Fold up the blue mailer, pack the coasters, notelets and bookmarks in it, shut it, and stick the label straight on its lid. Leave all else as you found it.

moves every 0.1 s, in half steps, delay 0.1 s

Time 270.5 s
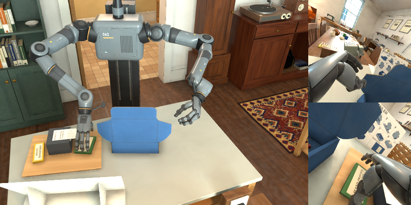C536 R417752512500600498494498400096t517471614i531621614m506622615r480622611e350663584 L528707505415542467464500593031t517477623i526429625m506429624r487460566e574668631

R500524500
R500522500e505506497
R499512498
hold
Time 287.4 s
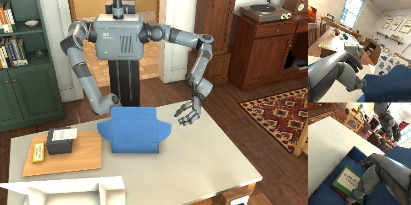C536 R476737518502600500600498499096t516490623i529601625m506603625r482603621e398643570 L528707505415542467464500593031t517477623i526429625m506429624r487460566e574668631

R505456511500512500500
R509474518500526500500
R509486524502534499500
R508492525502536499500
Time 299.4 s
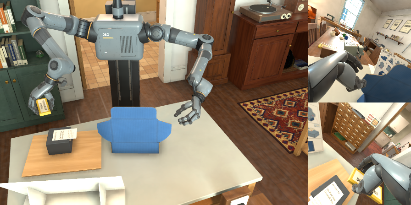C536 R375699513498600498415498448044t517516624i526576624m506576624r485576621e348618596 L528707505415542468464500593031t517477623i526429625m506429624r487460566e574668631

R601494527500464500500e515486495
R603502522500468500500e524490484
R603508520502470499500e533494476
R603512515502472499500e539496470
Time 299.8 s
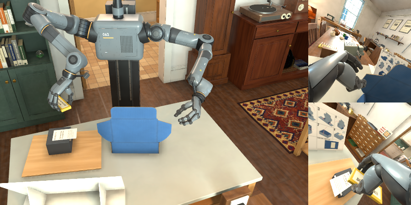C536 R398699518498600498431497428044t517516624i526576624m506576624r485576621e353615593 L528707505415542467464500593031t517477623i526429625m506429624r487460566e574668631

R603518511500474500500e546500467
R604522510500474500500e550504465
R604524508499474498500e552508464
R602526505499476498500e556512464
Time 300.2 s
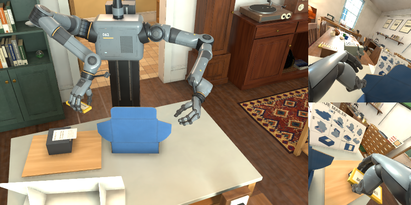C536 R421704520498600498447497415044t517516624i526576624m506576624r485576621e364616585 L528707505415542467464500593031t517477623i526429625m506429624r487460566e574668631

R599528504500476500500t503525495i499487498m500493499e561516464
R599532504502476499500e561520466
R600532501499476498500e563522470
R599534499499476498500e564528472
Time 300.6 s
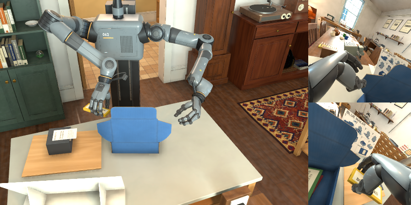C536 R443710520499600498463498407044t517516624i526576625m506576625r485576621e378620578 L528707505415542467464500593031t517477623i526429625m506429624r487460566e574668631

R598536500500476500500e566532475
R597538498500474500500e566534480
R596542496499472498500e565540482
R595542495499472498500e562544486
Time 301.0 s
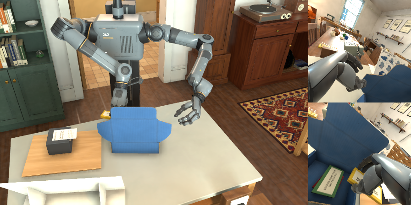C536 R468721520499600499485499401044t517516624i526576625m506576625r485576621e394628573 L528707505415542467464500593031t517477623i526429625m506429624r487460566e574668631

R590544494499468498500e559546489
R582544494497466499500e550544494
R559540494497464499500e529538495
R538532495499466498500e513528496
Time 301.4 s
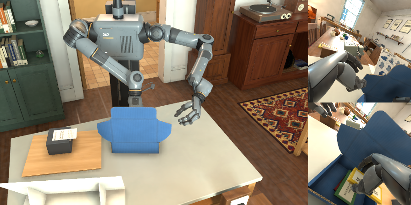C536 R483729519499600498508498400044t517516624i526576625m506576625r485576621e405637571 L529707505415542467464500593031t517477623i526429625m506429624r487460566e574668631

R518516496499480498500
hold
hold
hold
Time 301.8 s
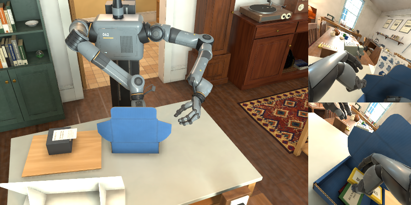C536 R486731519500600498517498401044t517516624i526576625m506576625r485576621e405639571 L528707505415542467464500593031t517477623i526429625m506429624r487460566e574668631

hold
R497500499500498500500
R499518503
R502548508
R503564507
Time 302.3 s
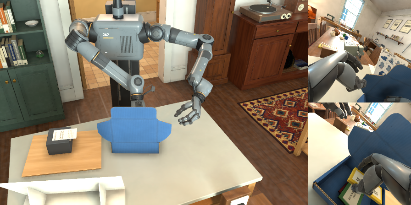C536 R486734519501600498517498402044t517516624i526576625m506576625r485576621e406643571 L528707505415542467464500593031t517477623i526429625m506429624r487460566e574668631

R502562504e515538499
R501550502
R498536501
R498522501
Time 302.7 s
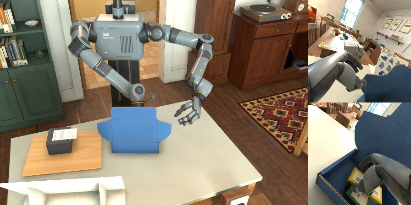C536 R486747520500600498518498402044t517516624i526576625m506576625r485576621e408650570 L528707505415542467464500593031t517477623i526429625m506429624r487460566e574668631

hold
hold
hold
Rt501519497i500490499m500494499
R500500500t500506500i500497500m500498500r500499500
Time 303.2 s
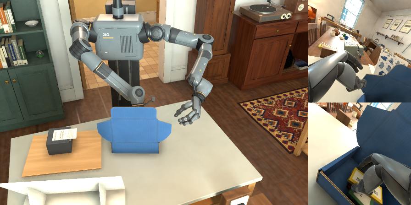C536 R486748520501600498517498402044t517516624i526577625m506576625r485576621e408651570 L528707505415542467464500593031t517477623i526429625m506429624r487460566e574668631

R500498500t500499500i500501500m500501500r500501500
R500498500t500499500i500501500m500501500r500501500
R500496500t500499500i500502500m500502500r500502500
R500490500t500499500i500502500m500502500r500503500
R498472501t500495500i501506500m500506500r499506500
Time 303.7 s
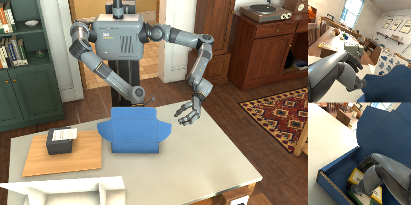C536 R486747520501600498517498402049t517513624i526579625m506578625r485577621e408650570 L528707505415542467464500593031t517477623i526429625m506429624r487460566e574668631

R498452501m500506500r499506500
R500434500t500497500e490450503
R500424504498502501500e494442505
R502416523488506499500r500501500e490442507
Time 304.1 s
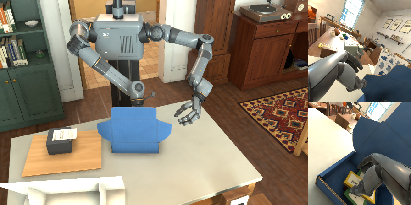C536 R486736520501600498517497402059t517509624i527584625m506584625r484584621e406640571 L528707505415542467464500593031t517477623i526429625m506429624r487460566e574668631

R503412539479512499500e489444510
R497408535477512498500e491440513
R489404523479510499500e488438517
R480404505484510499500e480442518
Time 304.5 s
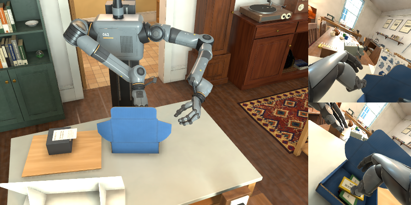C536 R485713526501598481509481402059t517509624i527584625m506584625r484584621e402627574 L528707505415542467464500593031t517477623i526429625m506429624r487460566e573668631

R474406488487508500500e473448517
R471408472487508500500e471454518
R469412464487508500500e471460518
R468416456488506499500e470466516
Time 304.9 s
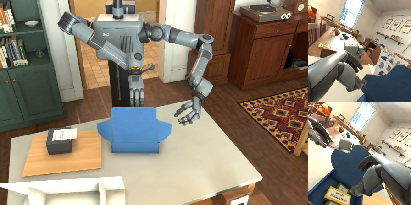C536 R480695522501596472503472404059t517509624i527584625m506584625r484584621e396617578 L528707505415542467464500593031t517477623i526429625m506429624r487460566e574668631

R466420448489506501500e471472514
R465436437494504501500e476484509
R468454433e478494506
R479476457
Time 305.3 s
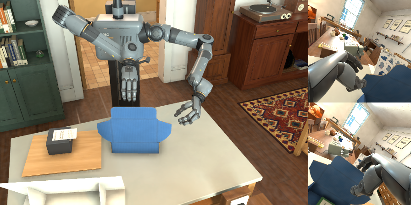C536 R473680509500594466500466406059t517509624i527584625m506584625r484584621e391613580 L528707505415542467464500593031t517477623i526429625m506429624r487460566e574668631

hold
hold
hold
hold
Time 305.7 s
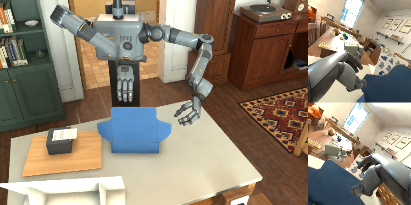C536 R471678506500594466500466406059t517509624i527584625m506584625r484584621e390613580 L528707505415542467464500593031t517477623i526429625m506429624r487460566e574668631

R499514494t500502500i500498500m500497500r500497500 L485506492
R498528487t500507500i499493500m500491500r501492500 L471514485
R498534486t500511500i499489500m500488500r501488500 L467516482
R498534487t500511500i499488500m500489500r501489500 L467516482
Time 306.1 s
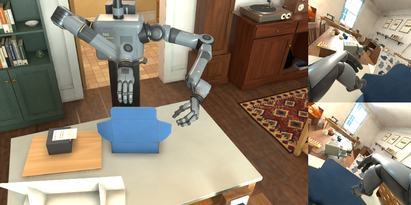C536 R471681504500594466500466406050t517513624i527580625m506579625r485579621e391616578 L524709503415542468464500593031t517477623i526429625m506429624r487460566e573667627

R499530489t500509500i499494500r500495500 L468514484500502500500
R499526489t500503500i500496500r500497500 L473514486e492510479
R499530489t500499499m500499499 L472516489e490540489
R500530487t500501500 L469516486499500498500e486558493
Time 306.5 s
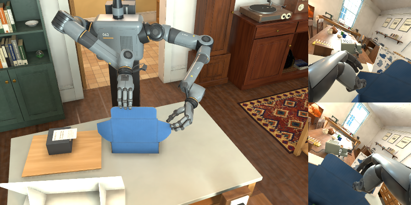C536 R471688501500594466500466406032t517522624i526571625m506571625r485571621e392620576 L517712500415542469465500594031t517477623i526429625m506429624r487460566e571670622

R499522489 L479514488e487550495
R500510496 Le493524499
hold
hold
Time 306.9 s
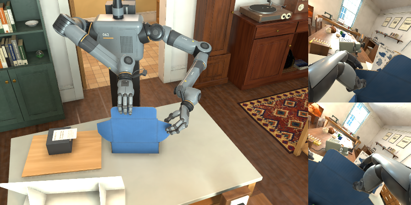C536 R471692499500594466500466406031t517523624i526570625m506570624r485570621e393622575 L514714498415543469465500594031t517477623i526429625m506429624r487460566e569676621

Rt500502500i500498500r500499500 Li500501500
Rt500506500i499494500m500496501r500495500 Lt500495500i499506500m500505500
Ri499494500
Rt499506500i499493500m500495500r500495500 Li499506500
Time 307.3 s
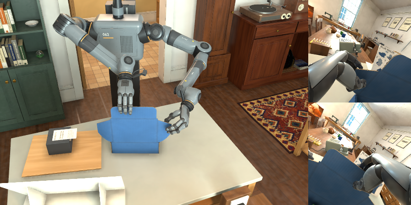C536 R471692500500594466500466406025t517526624i525567625m506569625r486568621e393622575 L514714498415543469465500594026t517475623i525432625m506432624r487460566e569676621

Rt499505500i499493500m500494500r500495500 L498500501t500496500i499506500m500505500
Rt500505500i499493500m500494500r500495500 Li499506500m500505500
Rt500506500i499493500m500494500r500495500 Lt500497500i499506499m500505500
Rt500506499i499492499m500494499r500495500 Lt500496500i499506499m500505500
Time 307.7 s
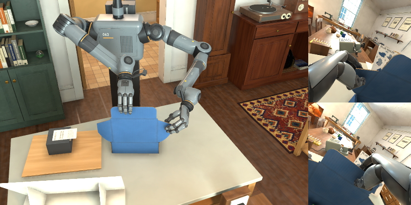C536 R471692500500594466500466406011t517532624i525559625m506562625r486561621e393622575 L514714498415543469465500594015t517471623i525440625m506438624r487460566e569676621

Rt500506499m500494499r500495500 Lt500496500i499506500m500505500
Rt500505500m500494500r500495500 L500498500t500496500m500505500
Rt500499500i500499499r500494500 Lt500501500i500505500m500505500
Rt500501499i500498499m500501500r501494500 Lm500505500
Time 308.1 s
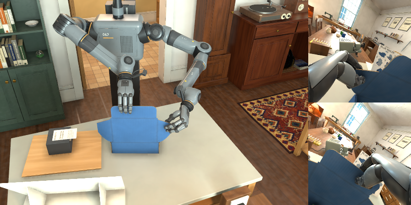C536 R471692500500594466500466406001t517537624i524554625m506555625r487556621e393622575 L514714498415543469465500594006t517468624i524446625m506444625r487460566e569676621

Rt501508497i499494498m500499499r500498499 Lt500498500i500501500m500500499
Rt502516494i499491497m500498498r500497499 Lt501492499i500503499m500501499r500500499
Rt503520493i499489496m500496498r500496498 Lt501485496i500506497m500504497r500500497
Rr500497499 Lt502480493i499509496m500508496
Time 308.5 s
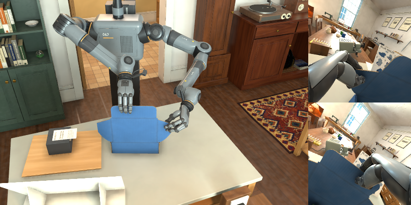C536 R471692500500594466500466406000t517538623i524553625m506554624r487554622e393622575 L514714498415543469465500594002t517466624i524449624m506446624r487460566e569676621

Rt502518494r500496498 Lt502483494r500500497
Lr500500497
Lr500500497
Lr500500497
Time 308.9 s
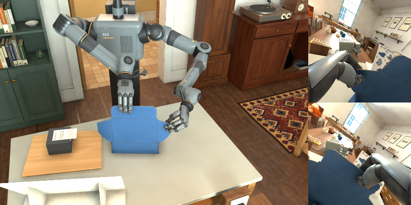C536 R471692500500594466500466406000t517538623i524553625m506554624r487554621e393622575 L513714498415543469465500594000t516464623i524450624m506447623r487460562e569676621

Lr500500497
hold
hold
R500500509489502501500 Lr500499499
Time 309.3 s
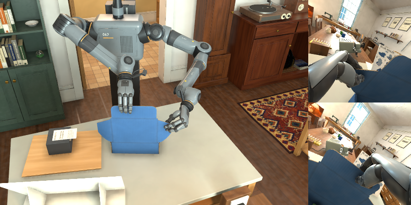C536 R471692500500594466500466406000t517538623i524553625m506554624r487554621e393622575 L513714498415543469465500594000t516464623i524450624m506447623r487460559e569676621

R500502522473502500500e503498501
R499506529464500499500e506502499
R499508531462500500500e512510497 Lr500499499
R500512527462500500500e519518493
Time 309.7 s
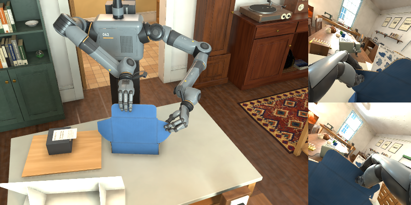C536 R471693504500583445500445417000t517538623i524553625m506554624r487553621e394622575 L513714498415543469466500594000t516464623i524451624m506446624r487459558e569676621

R500518524461500501500e524524491
R500522522461502501500e532532489 Lt503483494m500509496r500499499
R499526521462502500500e535538490
R498530514462500500500e529554486
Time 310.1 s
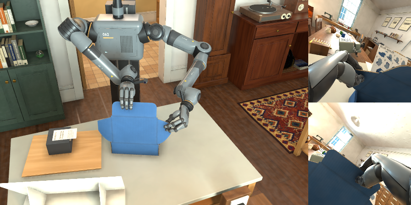C536 R471695509500561421500421439000t516539623i524554625m506554624r487554621e400628573 L513714499415543469466500594000t516464623i524451624m506446624r486457556e569676621

R496536511462500500500e516578481
R496540506462500500500t503515494i499487495m500496498r500497499e509594482
R495542503463500502500e507598488
R495544498465502501500e507600492
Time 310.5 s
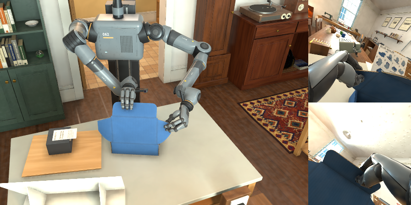C536 R471699511500535406500406465000t517540623i524554625m506555624r487555621e402645570 L513714498415543469465500594000t516464623i524451624m506447624r486457556e569677621

R496542495464502499500e509600500
R497540493462500500500e508598507
R495538489462500500500e509596514
R496536487463502502500e508594521
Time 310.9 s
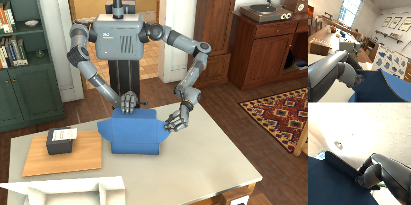C536 R471704510500510401499401490000t517539623i524554625m506555624r487554621e404666571 L513714498415543469465500594000t516464623i524450624m506448624r486457556e569677621

R496534487465502501500e513594527
R497528488474500501500e514568524
Re508532512
R496510495500502500500
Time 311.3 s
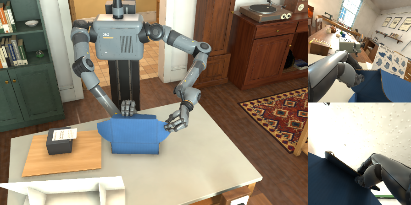C536 R471707509500490401500401510000t517539623i524554625m506555624r487554621e407679575 L513714498415543469465500594000t517464623i524450624m506448624r486457556e569677621

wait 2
Rt501515494i499488495r500496498
Rt501507498i500494498m500498499r500498499
Rt500499500i500501500m500501500r500501500
Lt504483494m500507496
Rt500498500i500501500m500501500r500502500
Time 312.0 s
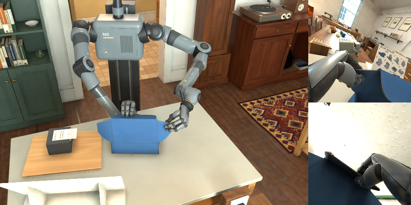C536 R471708509500490401500401510002t517538623i524556626m506556624r487555622e407679575 L513714498415543469465500594000t517464623i524450624m506448624r486457556e569676621

Rt500498500i500501500m500501500r500502500
Rt500496500i500502499m500502499r500503499
Rt500491500i501513500m500509499r499512500
Rt500486500i501515498m500512499r498518500
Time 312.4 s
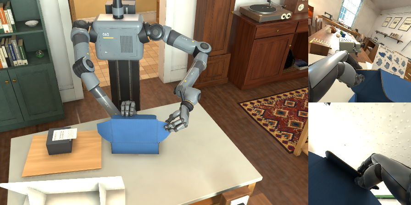C536 R471708509500490400500400510008t517535623i525560626m506560625r486559622e407680575 L513714498415543469465500594000t517464623i524450624m506448623r486457556e569676621

Rt500487500i502517497m500515499r499516499
Ri501512496m500514498r499510498
Ri501508498m500509499r500501499
Ri500499501r500497500
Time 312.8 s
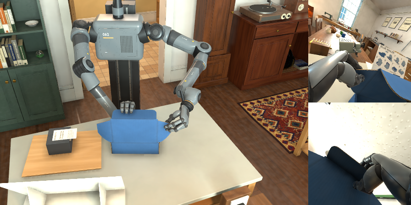C536 R471708509499491400500400509041t517522623i527579622m506579623r485578620e407680575 L513714498415543469465500594000t517464623i524450624m506448623r486457556e569676621

R501500511509502500500i499494502m500496501r501494500
R501498530520504499500m500493501e471488490
R500492542524504500500i499495501m500493501r501494500e457490489
R501484544523502498500i500496501r500495500e456492492
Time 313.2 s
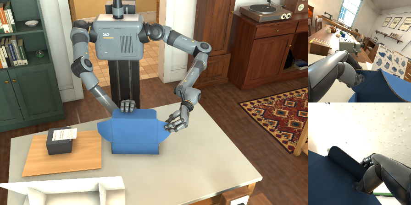C536 R471708513498501400500400499039t517521623i526576624m506576624r485575621e401678574 L514714498415543469466500594000t517464623i524450624m506447624r486457556e569676621

R503480543520500499500i500496500e461496497
R501478544518500500500i500498500e460502499
R489488536517498494500i500500499e457512503
R473502526517494485500i500501500r500502500e447524510
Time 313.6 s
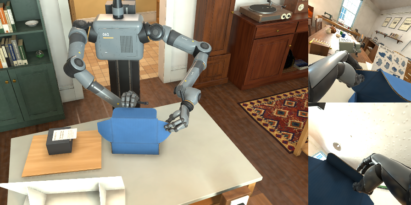C536 R471705522498517402499401483036t517521623i526572625m506574624r485571621e392678573 L514714498415543469466500594000t517464623i524450624m506447623r486457556e569676621

R467514524516490479500e441530515
R471518532519488475500e443536520
R474520539521488474500r500501500e444540527
R476520543521490474500e447542532
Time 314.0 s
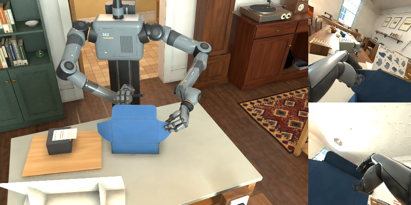C536 R465708529509532406485407467036t517521623i526573625m506574624r485573621e379686578 L513714498415543469465500594000t517464623i524450624m506448623r486457556e569676621

R472518540519490475500e448532531
R471516536519490475500
R468516526522488476500
R465514519522488476500
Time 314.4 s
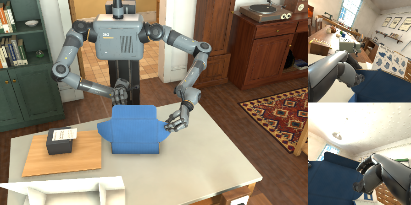C536 R459713538524543413472417451036t517521623i526573625m506574624r485573621e367690584 L514714498415543469465500594000t517464623i524450624m506448623r486457556e569676621

R462510509521488474500
R459508497521488474500
R454504487522490476500e433466523 Lt502484494
R452498474522490476500e433456523
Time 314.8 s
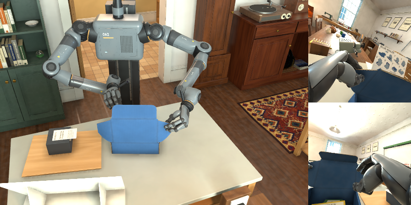C536 R451715539540551424462434435036t517521623i526573625m506574624r485573621e353686590 L514714498415543469466500594000t517464623i524450624m506448623r486457556e569676621

R451494462522488476500e435448527
R449492453522488476500e437452535
R447488445521488474500e442466545
R447488436521490474500e449482551
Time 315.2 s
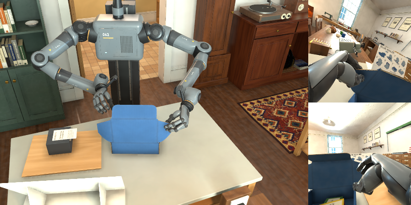C536 R441714530556554437458453422036t517521623i526573625m506574624r485573621e339676597 L514714498415543469465500594000t517464623i524450624m506448623r486457556e569676621

R448486429522490476500e462488545
R450486428522488476500e472494538
R456486430522488476500e482504528
R462488434522490476500e492514520
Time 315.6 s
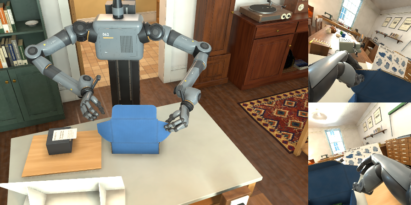C536 R431711516571551452458476412036t517521623i526573625m506574624r485573621e333675606 L514714498415543469465500594000t517464623i524450624m506448623r486457556e569676621

R472490440521490474500e501516506
R484496452521490474500e507514497
R492498470516492481500e505510497
R497498488e504506498
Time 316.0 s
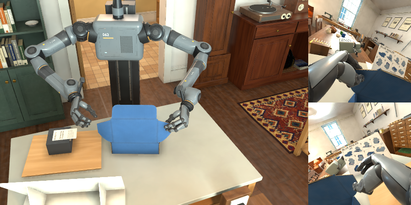C536 R426709504584543466463498407036t517521623i526573625m506574624r485573621e334677606 L514714498415543469465500594000t517464623i524450624m506448623r486457556e569676621

Re502502499
hold
hold
R511506495
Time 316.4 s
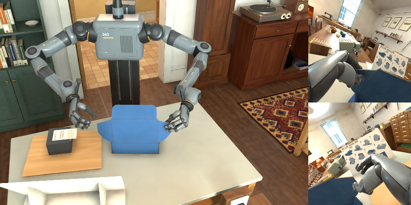C536 R426709504585542467464500407036t517521623i526573625m506574624r485573621e334678606 L514714498415543469465500594000t517464623i524450624m506448623r486457556e569676621

R526512490e520526486
R535516485500498500500e528538484
R537518485e530538484
R537518485500498500500e532538484
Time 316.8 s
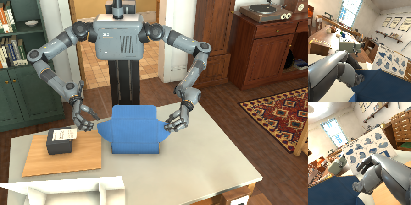C536 R432712501585542468465500406036t517521623i526573625m506574624r485573621e339684603 L514714498415543469465500594000t517464623i524450624m506448623r486457556e569676621

R538516486500498500500e535538485
R529512491500498500500e526526490
R512506497e512512497
hold
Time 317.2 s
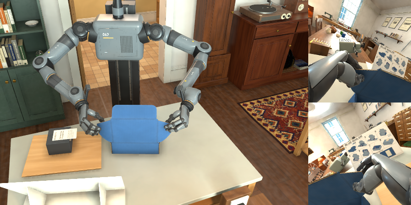C536 R439715499585542470466500406036t517521623i526573625m506574624r485573621e344690600 L514714498415543469465500594000t517464623i524450624m506448623r486457556e569676621

hold
Ri500499500r500499500
Rt500504500i500495500m500496500r500495500
Lt503485495i499507497
